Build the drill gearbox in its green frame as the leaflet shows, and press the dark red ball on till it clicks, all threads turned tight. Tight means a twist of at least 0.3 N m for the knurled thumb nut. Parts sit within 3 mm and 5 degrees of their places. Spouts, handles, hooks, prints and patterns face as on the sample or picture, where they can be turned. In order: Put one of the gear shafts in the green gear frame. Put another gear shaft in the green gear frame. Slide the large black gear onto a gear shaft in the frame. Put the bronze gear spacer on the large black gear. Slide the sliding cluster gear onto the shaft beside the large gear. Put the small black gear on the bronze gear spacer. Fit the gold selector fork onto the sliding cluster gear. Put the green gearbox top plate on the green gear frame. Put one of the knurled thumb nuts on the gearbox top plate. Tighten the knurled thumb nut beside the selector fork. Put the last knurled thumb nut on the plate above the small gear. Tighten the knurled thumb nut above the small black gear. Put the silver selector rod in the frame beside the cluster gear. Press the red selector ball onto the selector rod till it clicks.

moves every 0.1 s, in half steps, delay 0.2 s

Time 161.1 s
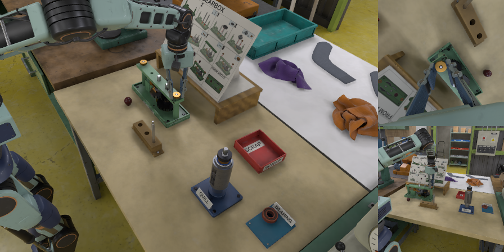C545 R494671464500600501400500495026e439572401

R498500498500608500500e500500498
R498500498502608500500
R498500498502608500500e500500498
R498500498500610502500
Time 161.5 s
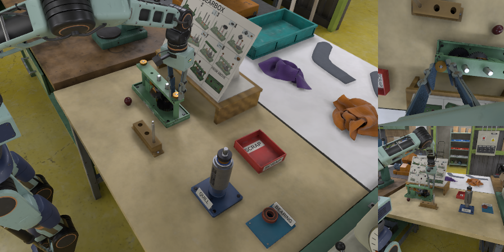C545 R494671464501600501427500569026e439570402

R498500498500608502500e502504498
R498500498502606502500
R498500498502608502500e502506494
R498500500502610502500
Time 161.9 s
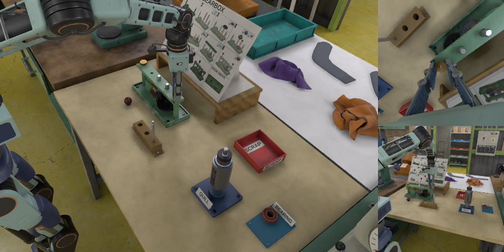C545 R494671464501600500499500600026e439570402

R498500500502610502500e502504494
R498500500502608500500
R498500500502608500500e502504492
R498500500502608500500
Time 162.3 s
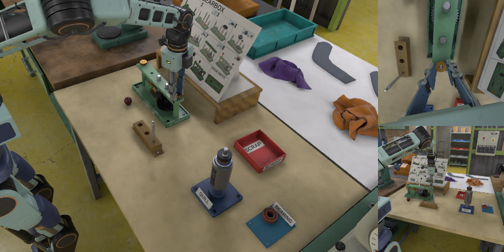C545 R494671464500600500572500569026e439570403

R498500500502610500500e500502494
R498500500502606500500
R498500500502572500500
R498500500500530500500
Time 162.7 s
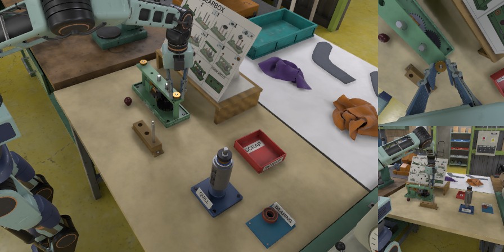C545 R494671464500600500600500497026e439570403

hold
hold
R498500500500498500510
hold
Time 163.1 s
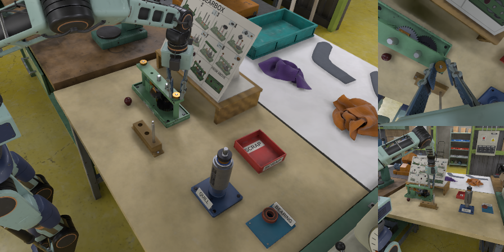C545 R494671464500600501599500484026e439570403

hold
hold
R502500500500498500500
R502500500500462500500
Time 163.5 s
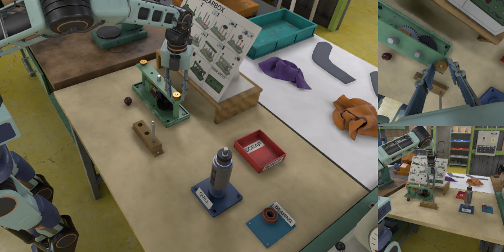C545 R494671464500600501599500484037e438570403

R500500500500414500500
R500500500500390500500
R498500500500384500500
R500500500500384498500
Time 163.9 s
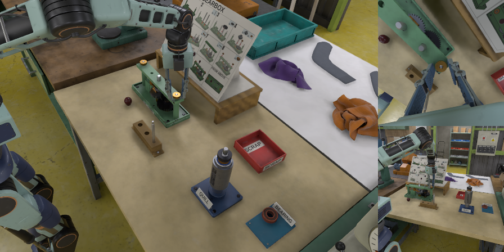C545 R494671464500600500594500535037e440573401

R500502500500382500500
R500500500500382500500
R500500500500384500500
R500500500500384500500
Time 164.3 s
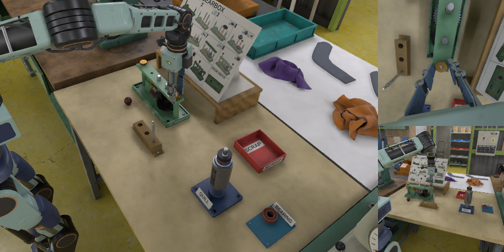C545 R494671464500600501533499595037e441577397

R500502500498384500500
R502500500500384498500
R500500500500384500500e502506498
R500500498500384500500
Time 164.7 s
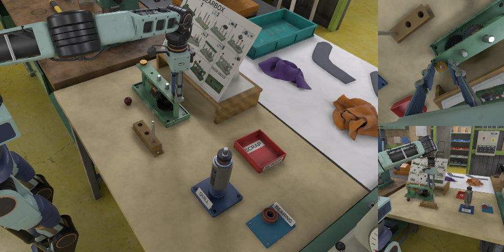C545 R494671464500600501448499586037e443582394

R500500502500382500500e500502500
R500502500500382500500e498494502
R500500500500384498500
R500500502500384498500e500498502
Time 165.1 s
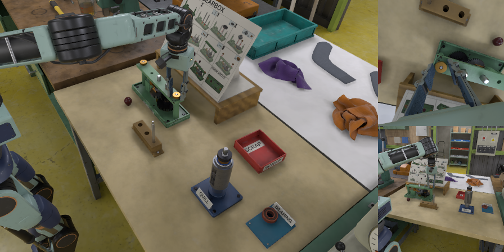C545 R494671464500600501401500516037e443582395

R500500500498384500500
R500498500498382500500
R498500500500384500500e498496498
R500502498500382500500
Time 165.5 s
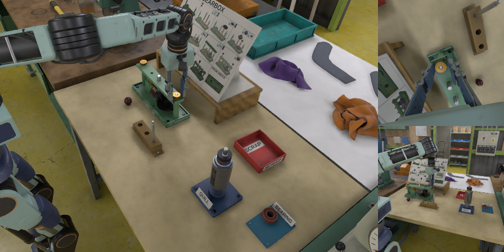C545 R494671464500600500424500435037e443583394

R500500500500384498500e500498500
R500500500500384500500e498494502
R500498500500386500500
R500500502500420500500
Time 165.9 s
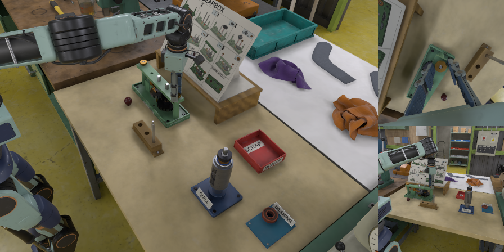C545 R494671464500600500501500400037e443582394

hold
R500500498500494500500
R500498500
hold
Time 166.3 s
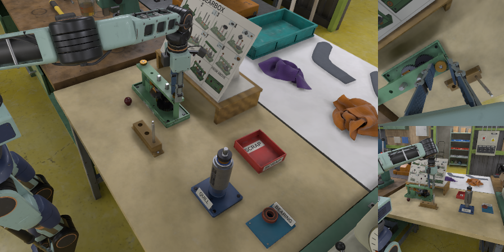C545 R494671464500600501536501407037e443584394

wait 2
R500500500500500498463
hold
R500500500500500500500
hold
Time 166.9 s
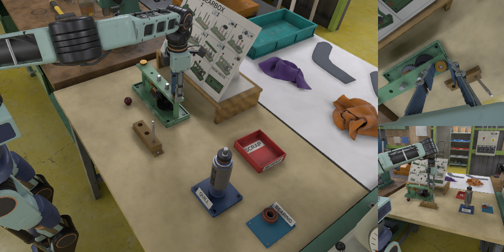C545 R494671464501600501536500407037e443583394

hold
hold
hold
hold
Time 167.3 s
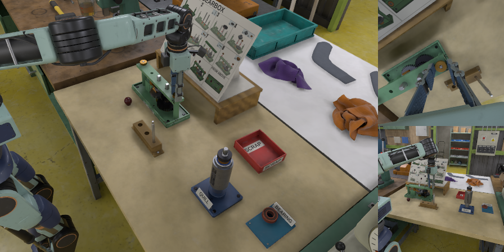C545 R494671464500600501536501407028e443583394

hold
hold
R500500500500516500500
R500500500500556500500
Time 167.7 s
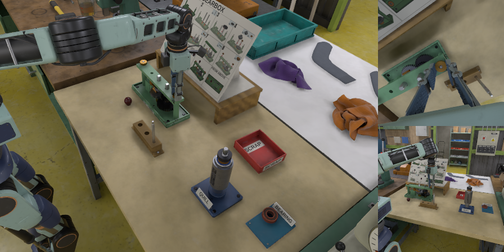C545 R494671464500600501536501407026e443583394

R500500500500590500500
R500500500500602500500
R500500498500606500500
R500500498502604500500e494476510
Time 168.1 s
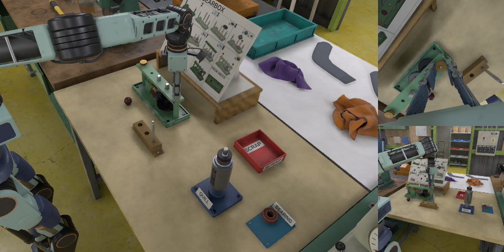C545 R494671464500600500489501401026e442581395

R500500498502606500500
R500500498502606500500
R500500498502608500500
R500500498500604500500
